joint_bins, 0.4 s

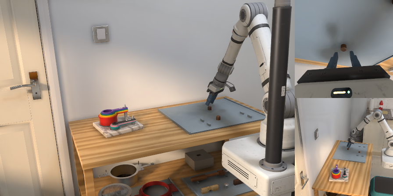R joints 8 28 114 43 23 -75, 615 -21 53, 37 21 -91, -49 87 1, 38. Torso joints 404. Base. Camera -833 854 571, 91 -32 -27, -34 -94 -6

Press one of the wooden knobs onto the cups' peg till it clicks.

128 135 131 149 120 106 72 128 128 128 128
